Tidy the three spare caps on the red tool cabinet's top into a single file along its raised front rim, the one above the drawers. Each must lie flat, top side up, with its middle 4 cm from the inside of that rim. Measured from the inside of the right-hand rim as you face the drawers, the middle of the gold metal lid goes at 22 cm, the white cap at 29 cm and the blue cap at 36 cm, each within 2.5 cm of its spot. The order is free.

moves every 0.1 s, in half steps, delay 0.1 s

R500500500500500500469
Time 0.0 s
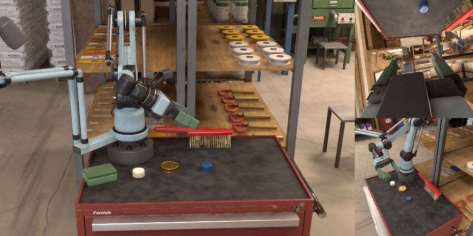C522 R511628567580554525470501595094

R504508503496498500500
R507518505488496499500
R514528502472492499500
R519534490456488498500
R526538480439480500500
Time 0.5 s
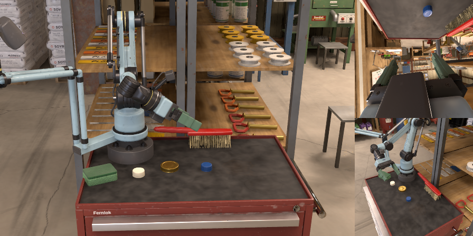C522 R514634567579558518464522591094

R529540474423472504500
R536542474413464510500
R543540482411460515500
R543540500414456520500
R542540523418452525500
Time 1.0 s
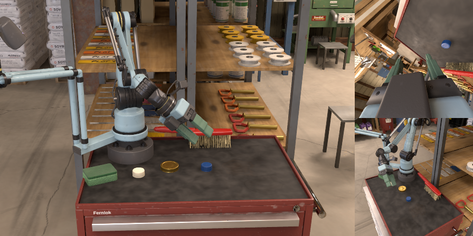C522 R523644563569572496435565540063

R536540547421448530500
R524538564427446534500
R509538574435442536500
R497540576440440541500
R491542568446438544500
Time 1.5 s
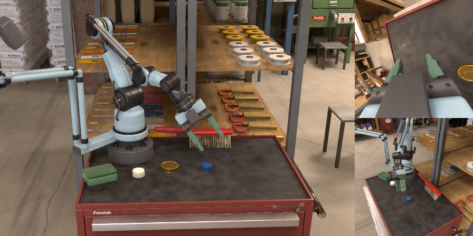C522 R527653577553582481416548474063

R491542557452436546500
R486542546463440542500
R476546540470444538500
R473546530480456531500
R483542516487468523500
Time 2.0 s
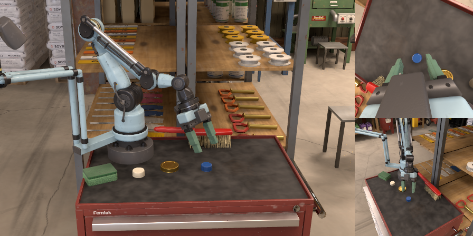C522 R522665589534591475434504425063

R494534505493482513500
R500522500498492505500
R502512499
hold
hold
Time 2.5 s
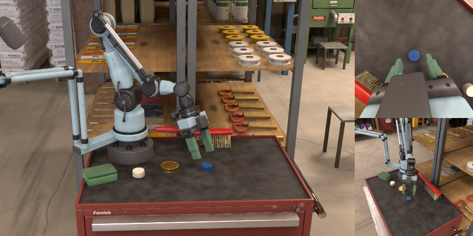C522 R522669589532591475439500421063

R500502500
R503518496
R506534495
R510544493
R511542492500500500486
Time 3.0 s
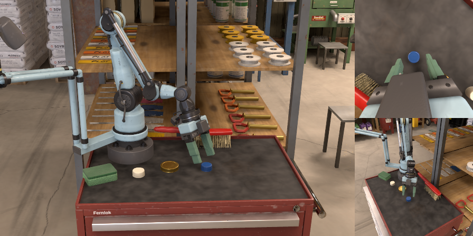C522 R523674588532591475439500421063

R510532493
R506518495
R502508499
hold
hold
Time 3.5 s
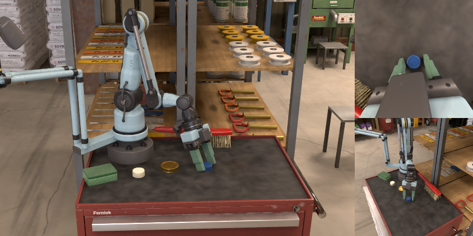C522 R525679587532591475438500421049

R500500500500500500460
R500500500500500500460
R500500500500500500464
hold
R500498500
R499484498
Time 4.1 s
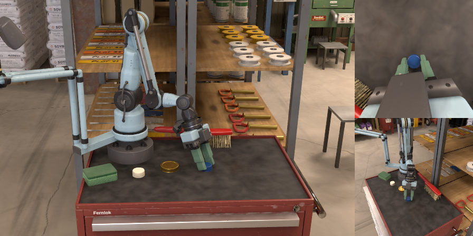C522 R525679587532591475438500421036

R498468496
R496460493
R496462488
R497476490
R497490495
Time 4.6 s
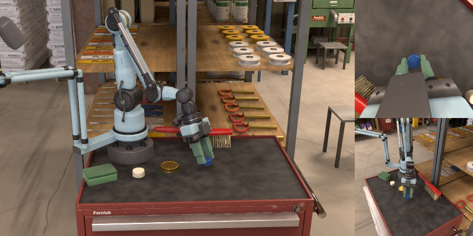C522 R524671586532592475438500421036

hold
R500500500
hold
R497500490500502500500
R489500474500506500500
R478498449500514500500
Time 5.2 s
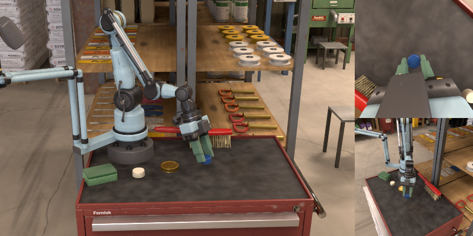C522 R523671584532591475437500422036

R465498421500522500500
R456498399500528500500
R450498388498530501500
R450498388498530501500
R453502398498530501500
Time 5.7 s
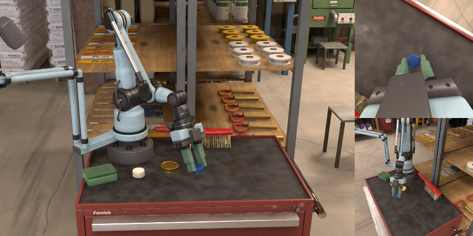C522 R514670563527591470424501435036

R459510413498528501500
R469522433498524501500
R481532456498518501500
R491536478
R495532491
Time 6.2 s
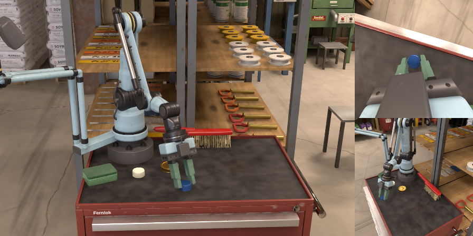C522 R506676546520591464412500452036

R499522498
R500512500501500502511
hold
hold
hold
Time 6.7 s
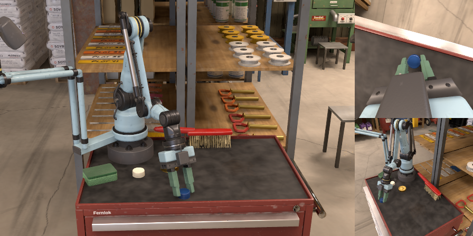C522 R506679545519591464412499452046

hold
hold
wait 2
R495484507
R491466518502502499540
R487454532502510499500
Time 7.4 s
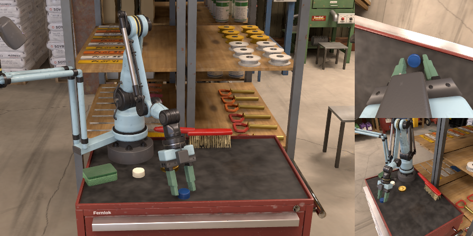C522 R505676547519592464412500452047

R487454543500524500500
R481464559500544500500
R481474576503560501500
R478488595503568501500
R479498610503570501500
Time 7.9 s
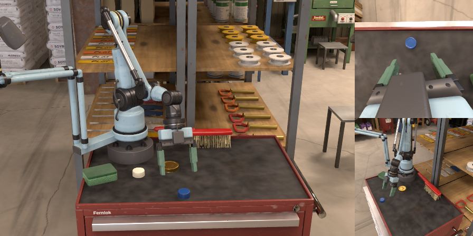C522 R500668566502592461400499494087

R477504620504572498500
R479504619504570498500
R480504601504562498500
R486504573503548501500
R492504545503530501500
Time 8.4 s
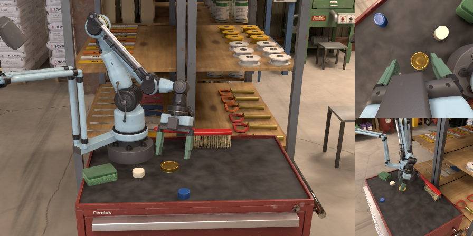C522 R496668588485592465408501540087

R496502527503514501500
R498502513
hold
hold
R502500499
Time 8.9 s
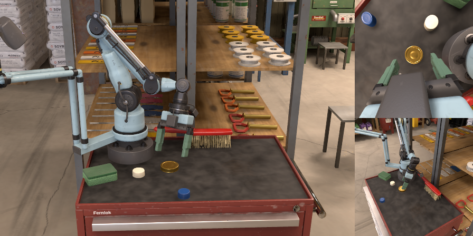C522 R495669591483593467411500545087

hold
R500510496
R495526491
R495540487
R493544483
R493538486500500500486
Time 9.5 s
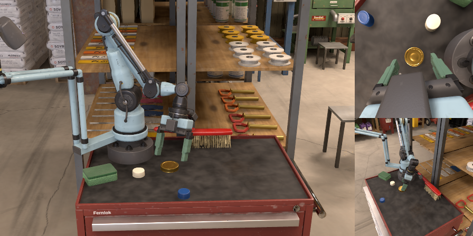C522 R495674589483593467411500545087

R494526492
R498514496
hold
hold
hold
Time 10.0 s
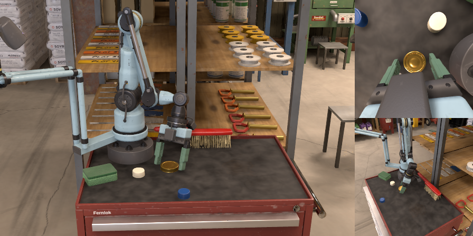C522 R494679588483593467411500545073

R500500500500500500460
R500500500500500500460
R500500500500500500460
R500500500500500500490
R500490500500500500490
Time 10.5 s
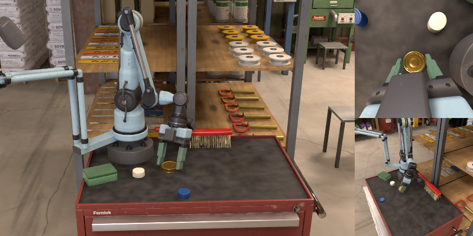C522 R494679588483593467411500545060

R502474499500500500490
R503462496
R507460492
R509470491
R506484495
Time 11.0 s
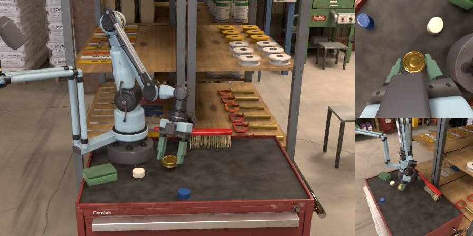C522 R495672587483593467411500545060

hold
hold
hold
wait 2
R515500485500494500500
R533500469500484500500
